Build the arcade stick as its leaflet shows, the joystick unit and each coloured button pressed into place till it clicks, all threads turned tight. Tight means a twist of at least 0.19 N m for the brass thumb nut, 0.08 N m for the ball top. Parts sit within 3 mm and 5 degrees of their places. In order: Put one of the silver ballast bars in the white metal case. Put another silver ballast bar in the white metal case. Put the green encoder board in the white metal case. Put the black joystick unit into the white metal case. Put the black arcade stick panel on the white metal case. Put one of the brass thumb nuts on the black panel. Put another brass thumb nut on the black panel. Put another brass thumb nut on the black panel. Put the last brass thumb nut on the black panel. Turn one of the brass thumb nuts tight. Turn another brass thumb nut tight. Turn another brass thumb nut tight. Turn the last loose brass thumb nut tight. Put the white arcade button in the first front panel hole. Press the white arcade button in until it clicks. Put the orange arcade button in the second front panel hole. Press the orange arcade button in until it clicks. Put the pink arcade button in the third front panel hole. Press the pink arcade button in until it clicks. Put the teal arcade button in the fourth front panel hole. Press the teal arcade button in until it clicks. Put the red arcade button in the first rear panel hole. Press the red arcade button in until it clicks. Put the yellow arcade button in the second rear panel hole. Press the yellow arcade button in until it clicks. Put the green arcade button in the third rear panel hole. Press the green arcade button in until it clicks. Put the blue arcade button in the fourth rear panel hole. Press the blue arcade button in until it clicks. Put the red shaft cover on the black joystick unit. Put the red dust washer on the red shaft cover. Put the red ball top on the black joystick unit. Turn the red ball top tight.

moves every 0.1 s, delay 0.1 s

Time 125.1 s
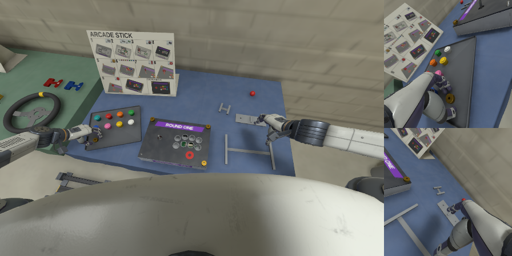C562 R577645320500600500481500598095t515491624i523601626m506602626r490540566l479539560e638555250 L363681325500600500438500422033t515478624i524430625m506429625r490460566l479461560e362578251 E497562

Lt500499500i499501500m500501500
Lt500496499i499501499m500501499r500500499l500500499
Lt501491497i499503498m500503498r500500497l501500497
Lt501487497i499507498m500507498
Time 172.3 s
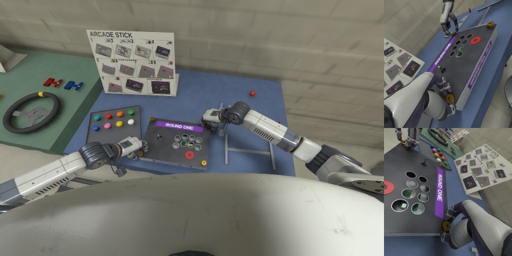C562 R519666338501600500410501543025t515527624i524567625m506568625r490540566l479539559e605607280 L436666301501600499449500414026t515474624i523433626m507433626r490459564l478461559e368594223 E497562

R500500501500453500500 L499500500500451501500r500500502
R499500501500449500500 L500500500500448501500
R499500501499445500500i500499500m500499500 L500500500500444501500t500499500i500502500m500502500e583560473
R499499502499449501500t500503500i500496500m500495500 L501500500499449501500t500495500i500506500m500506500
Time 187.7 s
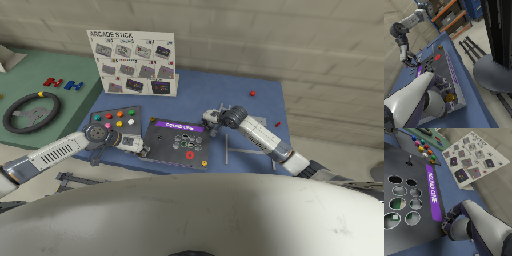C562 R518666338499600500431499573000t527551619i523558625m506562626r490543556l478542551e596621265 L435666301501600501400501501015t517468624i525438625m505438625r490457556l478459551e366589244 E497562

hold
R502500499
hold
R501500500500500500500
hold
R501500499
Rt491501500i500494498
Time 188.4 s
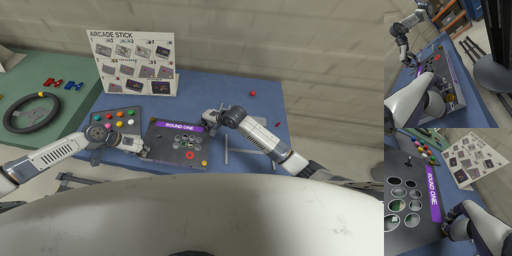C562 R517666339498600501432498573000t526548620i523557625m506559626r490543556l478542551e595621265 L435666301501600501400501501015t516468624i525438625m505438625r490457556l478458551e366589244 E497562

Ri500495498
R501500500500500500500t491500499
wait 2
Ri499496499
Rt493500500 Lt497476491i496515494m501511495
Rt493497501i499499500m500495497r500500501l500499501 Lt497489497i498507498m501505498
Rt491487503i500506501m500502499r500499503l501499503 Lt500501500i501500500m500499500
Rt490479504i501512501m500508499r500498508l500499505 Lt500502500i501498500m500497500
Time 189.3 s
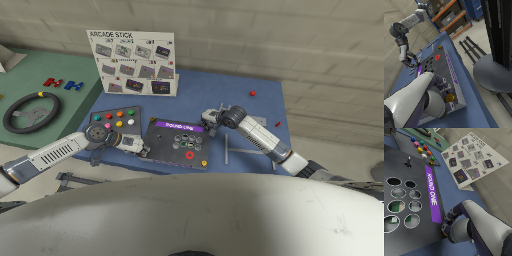C562 R517665339498600501432498573000t525546619i523557625m507558625r490542557l478541552e595621265 L435666301501600500400501501017t517469624i525437625m505437625r490457556l478458551e366589244 E497562

R502500499t490477504i501512501m500509500r500498506l501498505 Lt499503500i501496500m500496500
Rt489479504l500499503 Li500497500
Rt491486503i500503500r500500502l500500502 Lt500502500m500499500
Rt494492502r500500502l500500502 Lr500501501l500500501
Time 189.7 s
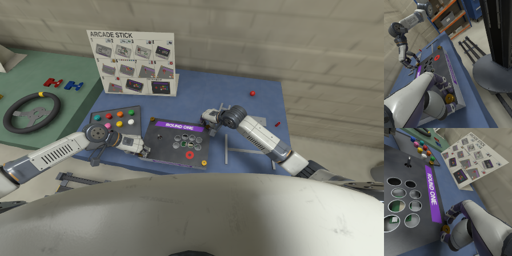C562 R517665339498600501432498573029t515524623i524569626m507567625r490540563l478539556e595621266 L435666301500600500400500502023t516472624i525434625m505433625r490457556l478459551e366589244 E497562

Rt500502500i500499499r500500502 Lt500501500r500501502
R502501499500489498500t503506499r500500502 L499499500500487500500i499500500
R507503498500476498500l501500501 L499500501500470501500t499501500m501500500r500502506l501503503
R508502499500477499500 L499500501500459501500l501503504
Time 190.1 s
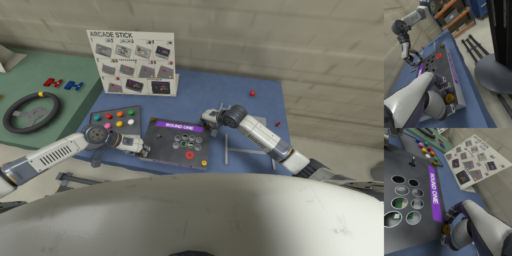C562 R518666339500600501422500562028t514524624i524568625m507567625r490540566l478539558e598618269 L435666301500600500401500484024t516473624i525433625m505433625r490458558l478459552e364587241 E497562

R505501500t501502500i500499500 L502500500500456500500r500501503l500501503e497496472
Rt500502501l500500501 L502499499500458499500i499499500r500500502l500500502e506513463
R500500499500499500500t500501501 L502500498500459499500r500500502l501500502
L499500499501465500500l501501502
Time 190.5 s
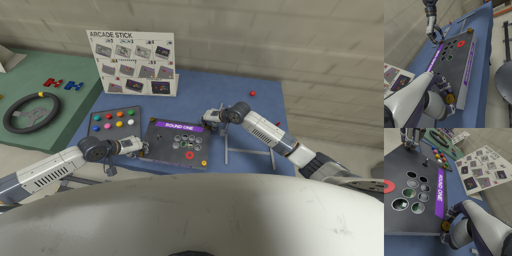C562 R519666339500600501416500554026t515526624i524567625m507567625r490540566l479539559e600616271 L435666301500600499427500431025t516473624i524433625m506433625r490460563l478461556e366590228 E497562

L499500501501479500500m500499500r500500502l501500502
L499500501r500500502l500500502
Lr500500502
L500500500
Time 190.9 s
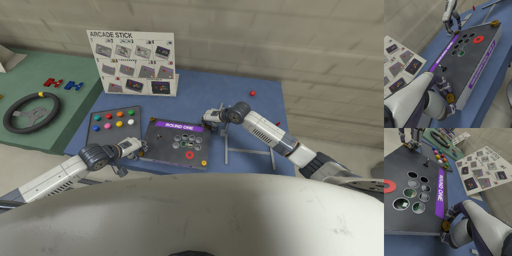C562 R519666338500600501415500553026t515526625i524567625m507568625r490540566l479539560e600616271 L435666301501600500441500419026t516473624i523432625m506432625r490460565l479461559e368593223 E497562

Rt500504500i500497500m500497500 Lt499498500i500503500m500503500l500500501
R500500500t500506500i500490500m500490500 Lt499497500i500504500
Rt500506500i500495500m500493500 Lt500491498i500504499m500504499r500500499l500499500
Rt500505500i500501500m500501500 Lt500496500i501500500m500505500r500500501l501499500
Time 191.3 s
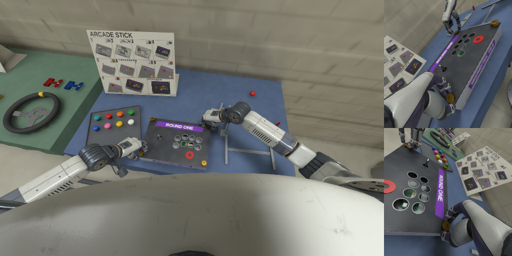C562 R519666339500600501415499553019t515529625i524563626m507564627r490540566l479539560e600616271 L435666301501600500441500419021t515470624i524435625m506435625r490460566l478461559e368594223 E497562

Rt501510497i499495498m499495497l500500499 Li500502499m500502499r500501500
Rt502521492i498489496m499489495r500500497l500500498 Lt501487496i499508498m500507497r500500498l501500499
R500501500500501500500t503529488i497482494m499483493l501500497 L500500500500501501500t502480493i498512497m500509496r500500497l500500497
R500501500499513500500t503528488m499483493r500500497 L501500500500514500500i498510497r500500497
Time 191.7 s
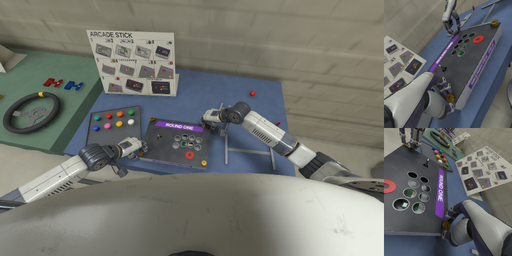C562 R519666338500600501416500554016t515532624i524563625m506565626r490540564l479539558e600616271 L435666301500600500441500420018t515469624i524436625m506436625r490460564l479461558e368594223 E497562

R500500500499528500500t502525490i498486495m499485493r500500497l501501498 L500500500500528500500t502481493i498511497m499510496r500500497l501500497e485478530
R501500500500527500500t503528488i498485495m499483493l500500498 L499500501500525500500t503480493m499510496r500500497
Rt505528488i498486495r500500497l500500498 L500499500500512500500t501480493r500500497l501499498
Rr500500497l500500498 Lt499479492i498513496m500509496r500500497l500500498
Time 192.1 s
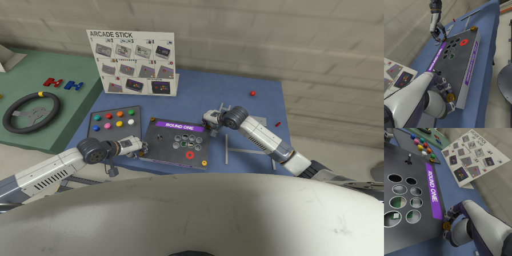C562 R519666338500600500434500575014t512533624i525560625m505565626r490540561l479540555e597620265 L435666301500600500421500439016t518468624i524436625m505438624r490460561l479461555e365588231 E497562

Rt508527489m500483492l500501498 Lt498476491i498515495m500511496l500500498
Rr500501497l500501498 L500500500t498474489i498516494m500512495r500499497l500500498
hold
Rl500501498 Li498515495l500499499
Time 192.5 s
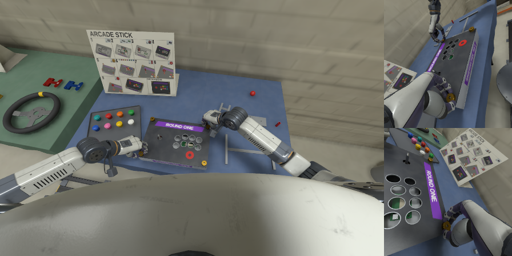C562 R519666338500600500434500576014t512533624i525560625m505565626r491541557l479541552e596621265 L435666301500600500420500440015t518468624i524437625m505438625r490459558l479460552e364587231 E497562

Rr499501499
Lt497474489r500499499l500499499
L501500499
Rt508527488r500502499
Lt497474489r499499499l500499499
hold
Rt509527488i496486494
hold
R501500501500503500500 L501500500500504500500
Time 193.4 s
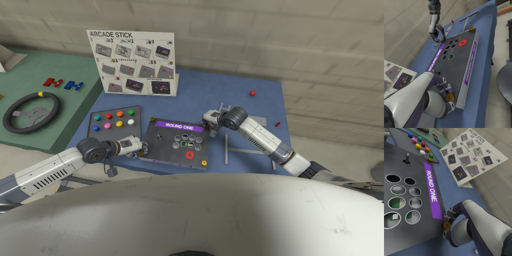C562 R519666338500600500434500575014t513533623i525561625m505565625r490543556l478542551e596621265 L435666301500600500420500440015t517467624i524437625m505438625r490458556l478458551e364587231 E497562

R501500501500508500500 L501500500500511500500t496474489r500499500
R501500501500513499500 L501500500500518500500
R501500501500515499500 L501500500499521500500
R502500501500513500500 L501499499499519500500
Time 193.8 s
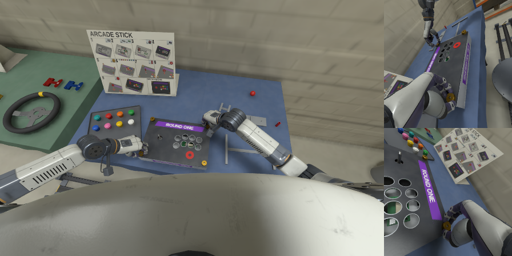C562 R519666338500600500446500584015t513533623i525560625m505564625r490543556l478542551e593624262 L435666301500600500410500457015t518467624i524436625m505439624r490457556l478458550e364586235 E497562

R502500501500508500500 L501499499500512500500
Lt494474489i497516494
hold
Rt511528488i496485494m500483492
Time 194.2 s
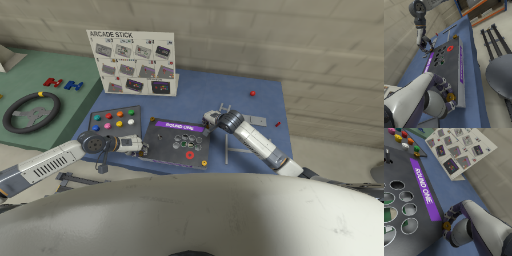C562 R519666338500600500451500587015t512533623i525560625m505565625r490543556l478542551e591625260 L435666301500600501406500466015t518467624i523436625m505439625r490457556l478458550e364587237 E497562

R502499500500501500500
R502499500500507500500 Lt492474489i498517494m501510495
R501500500500514500500
R501500500500513500500
hold
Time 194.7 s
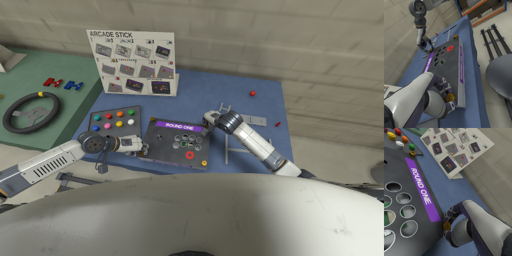C562 R519666338500600500462500592015t512533623i525560625m505565625r490543556l478542551e588627258 L435666301500600501406500466015t518468624i524436625m505439625r490457556l478458550e364587237 E497562

R503500501500502499500
Rt504526489i497487495m500482492 Lt491474488
Rt499522491i497487495m500481491
R501500499500500500500t494519492i498489496m501484494
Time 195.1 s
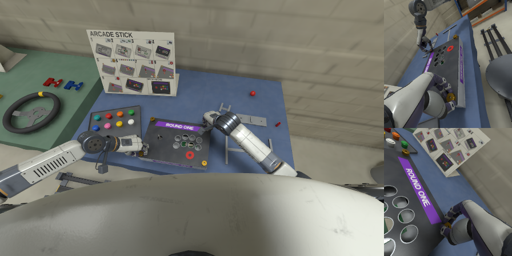C562 R518666338499600500464500593000t526547619i523557624m505563625r490543556l478542551e587628258 L435666301500600500406501466015t517468624i524436625m505439625r490457556l478458550e364587237 E497562

Rt492508496m501486494 Lt499477490
Rt492510496i498489496m500485494 Lt514482494m500511495
Ri498489496 Lt512494499i498515495m500510496
Rt493509496 L498500496t511494499i498514495l500500501
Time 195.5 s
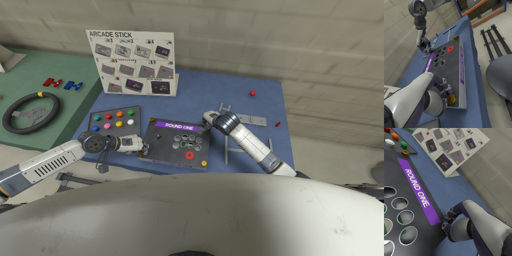C562 R517666338499600500464500593000t527550618i523556624m506562625r490543556l478542551e586628257 L435666301500600501406501466000t505448615i524440625m506442623r490457556l478458550e364587236 E497562

Rt493500500i500495498m500490496r500499502l500499501 Lt509502502i498509497m500505497r500501502l501501502
Rt491486504i500504500m501499498r500498506l501498505 Lt506516506i499499499m500496500r500502507l501501503
R503500497t489476506i501511502m501505500r500499506l500499505 Lt509526508i500494501m500491502r500502506l501502505
Rt488473506i500512502m501505500r500499504l500499504 Lt510529509i500493501m500491502
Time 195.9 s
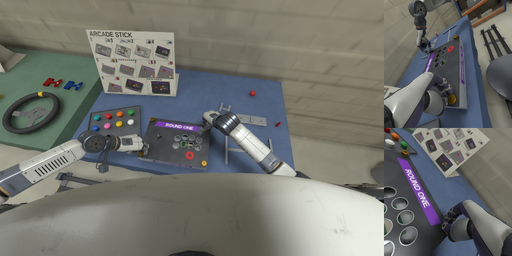C562 R517666338499600500464500593000t526549618i523558624m505563625r490542560l479540554e586628257 L436666302501600501406501467000t506449616i524438625m507439624r490459560l479459553e364587237 E497562

Rt486470506m501505500r500500502 Lt512530508i499494501r500500502
Rt486476503i500502500m501502500r500500502l500500502 Lt513525505i499498500m500498500r500500502l500500502
Rt496495501r500500502 Lt510516502r500500502
R499500501500496500500t502504500r500500502 Lt500498500r500500502l500500502
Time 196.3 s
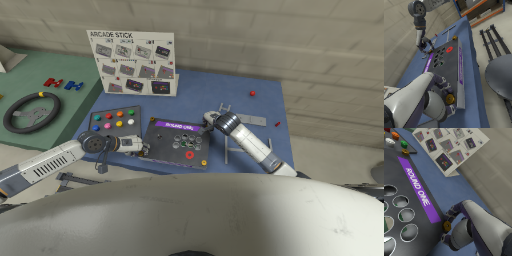C562 R518666338499600500465500593036t511518624i523568626m507569625r490541563l478540557e586628258 L435666301500600500406500467034t518482625i523432626m507432626r490459564l479460557e364587237 E497562

R501500501500480499500t504508500i500499499m500499500l501500501 Lt496491500r500500502l500500502
R504500500500464499500t503506500r500499501
R505500501500455500500t502505499i500498499m499498499r500499501l501499501 Lt498495500
R503500501500458501500t501508498i500495499m499496499r500499499l500500499 Ll501501501
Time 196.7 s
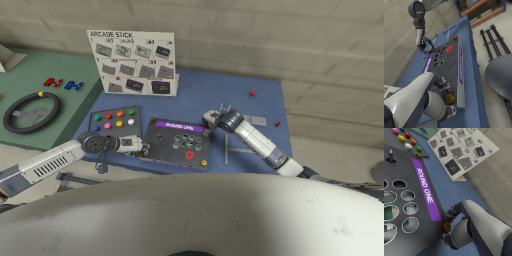C562 R519666338501600500436501577027t515525625i523567625m507568625r490541565l479540558e597620266 L435666301500600500406500466028t516475625i523432626m507432626r490459566l478460559e364587237 E497562

R501499501500474501500t500501500i500501500m500499500r500500501l500499501
R499499500500489501500t500498501r500500501
Ri500501501
hold
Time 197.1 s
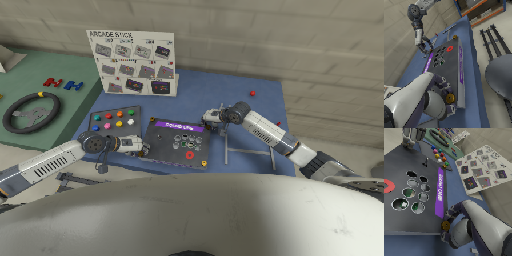C562 R519666338500600500415500553025t515527624i523567625m507567625r490540566l479539559e601615271 L435666301500600500406500466027t516475625i523432626m507432626r490459566l479461560e364587237 E497562

Rt500502500m500499500
Rt500506500i500493500m500495500
R500500500
Rt500505500i500492499m499500500
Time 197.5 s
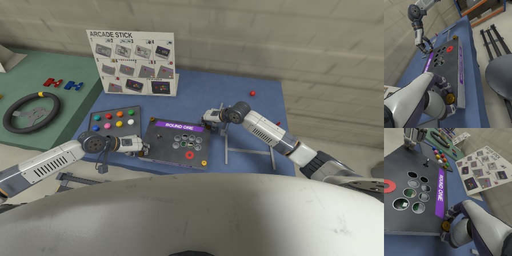C562 R519666338500600500415500553021t515530625i524565626m507566626r490540566l479539560e601615271 L435666301500600500406500466027t516474625i523432626m507432626r490459566l479461560e364587237 E497562

Rt500506498i499495498m499496498
Rt502518494i498490497m499491496r500500498l500501498
Rt502522492i498488496m500488496r500500497l501500497
R500500500500511500500m500489496l501501497
R500500500500526500500i498488496m500489496r500500497l501501497
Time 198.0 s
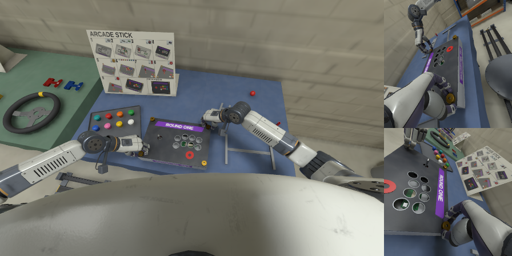C562 R519666338500600500416500554016t515532624i524563626m506565625r490540564l479539557e600616271 L435666301500600500406500466027t516474625i523432626m507432626r490459566l479461560e364587237 E497562

R500500499500528500500r500500497
R501500500500516500500m499488495l500500498
Rt506523491i497489496m499485494r500500497l500500498
Rt507525490i497487495m499484493l500500498
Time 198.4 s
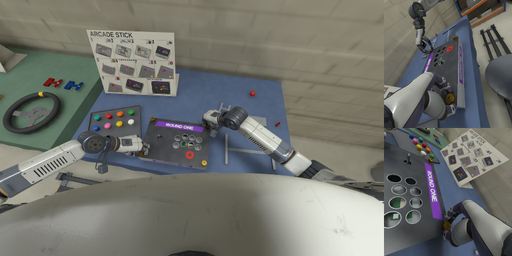C562 R519666338499600500434500575016t512533624i525561625m506566626r490540561l479540555e597620265 L435666301500600500406500466027t516474625i523432626m507432626r490459566l479461560e364587237 E497562

Rt508528488i497486494m500483492r500501497l500501498
R502499501500502499500l500501498
R501499501500509499500m500483493
R501500500500516500500i496485495r499501498l500501499
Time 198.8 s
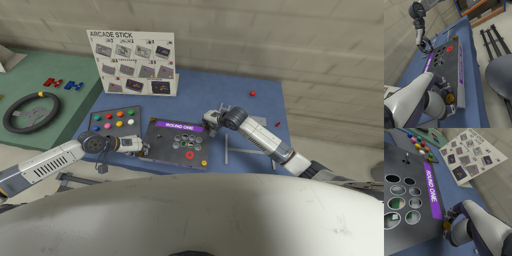C562 R519666338500600500436500577015t513533624i525561625m506565625r491541558l479541552e596621264 L435666301500600500406500466027t516474625i523432626m507432626r490459566l479461560e364587237 E497562

R501500500500520500500
R501499501500520499500
R502500501500513499500t510527489m499482492r500501499
hold
